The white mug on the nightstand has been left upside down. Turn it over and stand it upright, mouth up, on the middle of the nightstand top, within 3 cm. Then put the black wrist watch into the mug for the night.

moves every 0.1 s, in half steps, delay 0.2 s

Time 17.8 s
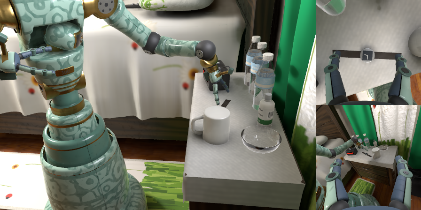C529 R435548390592515536531525408083t500450596i500549597e370591403 L546615461533592480447500415083t500550596i500451597e486578513

L514558494
L506550496
L500536500
L498518502500498500500
hold
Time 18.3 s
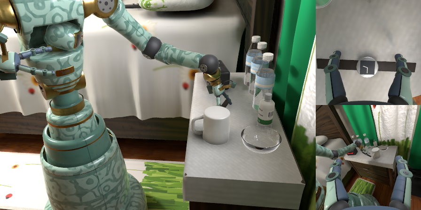C529 R435548390592515536531525408083t500450596i500549597e370591403 L549628459533592480447500415083t500550596i500451597e486582507

hold
hold
L490498506500504500500
L478498512500508500500
L466498520500516500500
L456498528500524500500
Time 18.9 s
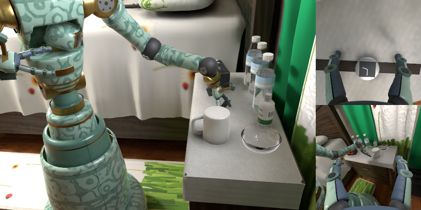C529 R435548390592515536531525408083t500450596i500549597e370591403 L548629460533592480447500415083t500550596i500451597e485582507

L452498534500530500500
L452498536500532500500
L454498538500532500500
L458498538500530500500
L468500532500524500500e488474536
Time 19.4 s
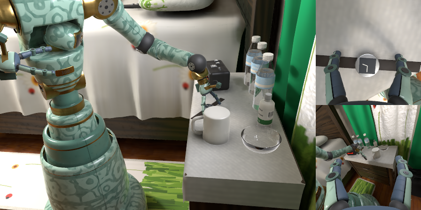C529 R435548390592515536531525408083t500450596i500549597e370591403 L536629467527592473429500430083t500550596i500451597e478579520

L480498524500518500500
L490488512500510500500
L498478500
L502472494
L504474496
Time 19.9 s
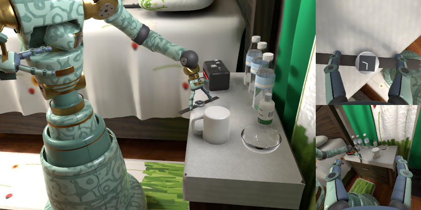C529 R435548390592515536531525408083t500450596i500549597e370591403 L529628474521592468416500445083t500550596i500451597e474573529

L502482498
hold
hold
hold
Lt500501499i500499499
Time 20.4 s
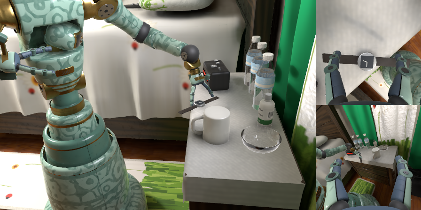C529 R435548390592515536531525408083t500450596i500549597e370591403 L530623473521592468416500445083t500550596i500451597e475572529

Lt500508496i500492496
Lt500516490i500484490
Lt500520485i500479485
Lt500516486i500482486
hold
Lt500504496
hold
